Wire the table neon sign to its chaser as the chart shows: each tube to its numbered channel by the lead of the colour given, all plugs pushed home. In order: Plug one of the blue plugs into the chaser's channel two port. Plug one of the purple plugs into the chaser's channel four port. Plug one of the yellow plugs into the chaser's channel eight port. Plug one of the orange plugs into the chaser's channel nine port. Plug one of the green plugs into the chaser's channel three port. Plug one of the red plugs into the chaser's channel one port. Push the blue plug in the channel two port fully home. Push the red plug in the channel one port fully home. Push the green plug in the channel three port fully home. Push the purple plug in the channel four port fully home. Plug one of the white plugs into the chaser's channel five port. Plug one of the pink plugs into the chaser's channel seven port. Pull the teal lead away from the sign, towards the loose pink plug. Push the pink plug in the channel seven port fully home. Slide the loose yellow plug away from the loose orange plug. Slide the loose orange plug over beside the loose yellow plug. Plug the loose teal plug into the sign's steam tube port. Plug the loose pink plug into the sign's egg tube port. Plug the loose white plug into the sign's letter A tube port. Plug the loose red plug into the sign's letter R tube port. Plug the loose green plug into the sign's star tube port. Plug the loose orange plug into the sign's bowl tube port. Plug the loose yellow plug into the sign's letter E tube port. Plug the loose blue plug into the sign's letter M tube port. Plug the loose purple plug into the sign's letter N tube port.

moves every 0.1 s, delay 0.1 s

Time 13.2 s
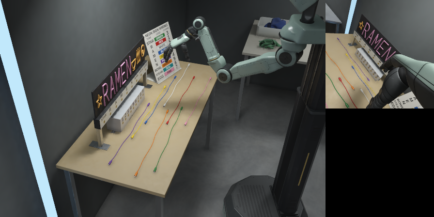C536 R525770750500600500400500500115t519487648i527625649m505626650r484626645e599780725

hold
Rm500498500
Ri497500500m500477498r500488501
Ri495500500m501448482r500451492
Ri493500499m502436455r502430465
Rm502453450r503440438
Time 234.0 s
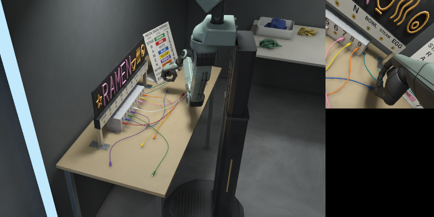C536 R514837796500600504409498542000t523547630i527562631m508554576r487552567e551814706

R531484519
R531484521
R531484521
R531485521
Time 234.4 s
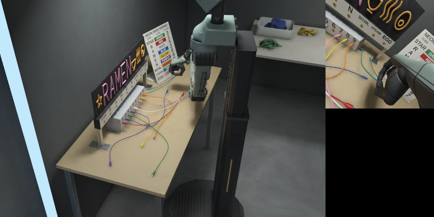C536 R528829804500600504409498542000t523547630i527562631m508554576r487552567e556810715

R531485521
R531485521
R531485522
R530484522
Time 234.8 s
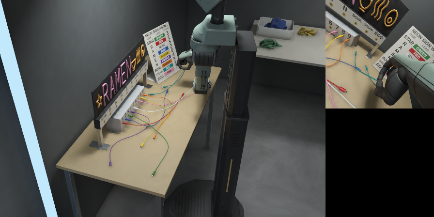C536 R542823814500600503409499542000t523547630i527562631m508554576r487552567e562803725

R530484521
R531485521
R531485521
R531484521
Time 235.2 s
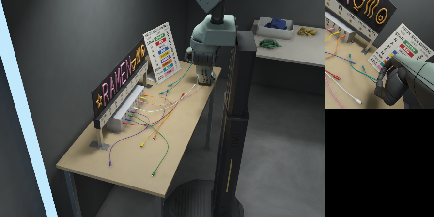C536 R556816824500600503409499542000t523547630i527562631m508554576r487552567e569795735

R531484521
R530484521
R530485521
R528486519
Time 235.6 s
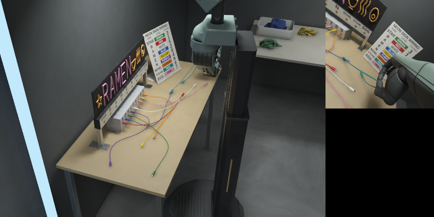C536 R569809833500600503409499542000t523547630i527562631m508554576r487552567e576783744

R524488517501501500500
R515497512501504500500
R505508508500508500500
R499518507499513501500
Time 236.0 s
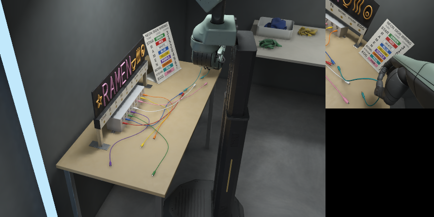C536 R578807840500600503411498546000t523547630i527562631m508554576r487552567e582773750

R497524509498517502500
R497527510498518502500
R498527511499519502500
R498528510499519502500
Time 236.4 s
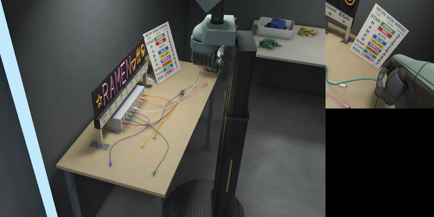C536 R577817844497600500426498567000t523547630i527562631m508554576r487552567e581778748

R498527510499519502500
R498527509499519502500
R497526509499519503500
R497525508499519503500
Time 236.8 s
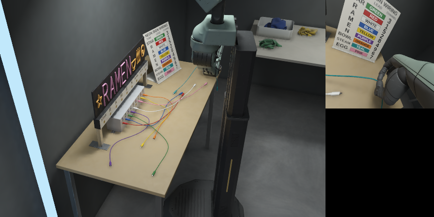C536 R576829849493600498448498585000t523547630i527562631m508554576r487552567e578783745

R498524506500519503500
R497525505501519503500
R497524505501518503500
R497524505500519503500
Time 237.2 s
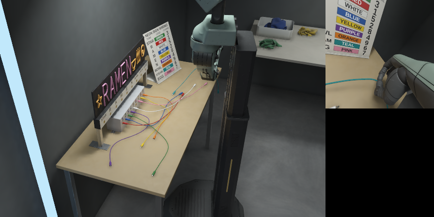C536 R575840852487599500474497597000t523547630i527562631m508554576r487552567e574788741

R497525506500519503500
R497525506500516502500
R497525506500513501500
R497527505500509501500
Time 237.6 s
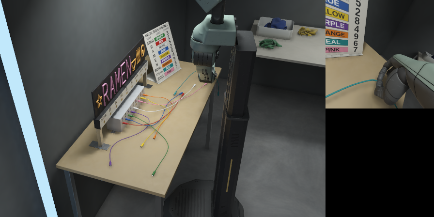C536 R574851855483599503500497600000t523547630i527562631m508554576r487552567e571791739

R497527505
R498523505
R498518504
R498510501
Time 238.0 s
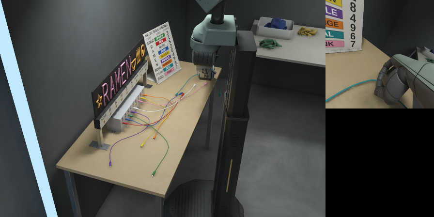C536 R573862857483598503505498600000t523547630i527562631m508554576r487552567e570788742

R499503500
hold
hold
hold
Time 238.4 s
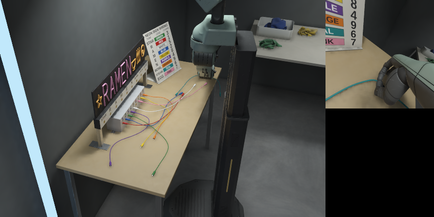C536 R572864857483598504505497600000t523547630i527562631m508554576r487552567e570787743

hold
hold
Rt500506496i500497497m500499502r500499502
Rt499498498i498506499m500499507r500498506
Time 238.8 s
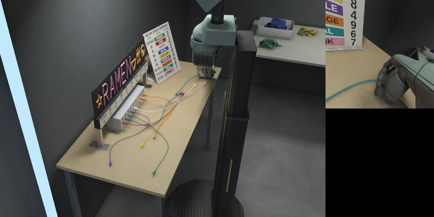C536 R572864857483598504505497600000t523547630i527562631m508554576r487552567e570787743

Rt499491499i498512500m500498512r500497510
Rt499490500i497513501m500499510r500499508
Ri498508501m500500507r500499506
Rt500497500r500499503
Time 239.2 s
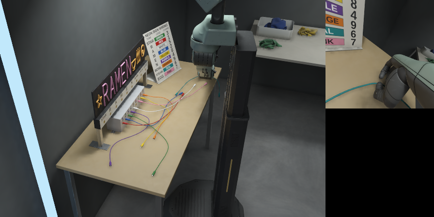C536 R572864857483598504505497600005t522539629i524575631m508552588r487549577e570787743

Rr500499502
hold
hold
hold
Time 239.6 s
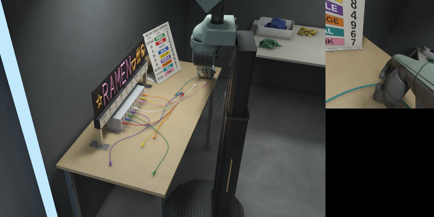C536 R572864857483598504505497600008t522537628i523576631m508553590r487548579e570787743

hold
hold
hold
hold
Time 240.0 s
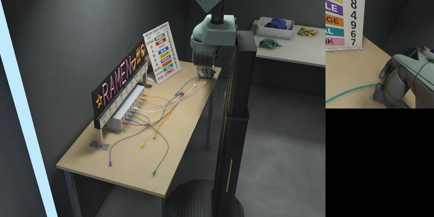C536 R572864857483598504505497600008t522537628i523576631m508553590r487548580e570787743

hold
hold
hold
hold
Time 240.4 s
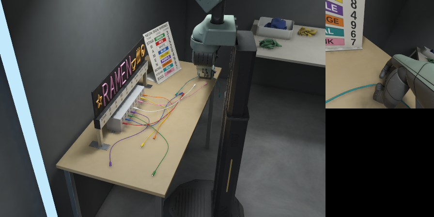C536 R572864857483598504505497600008t522537628i523576631m508553590r487548580e570787743

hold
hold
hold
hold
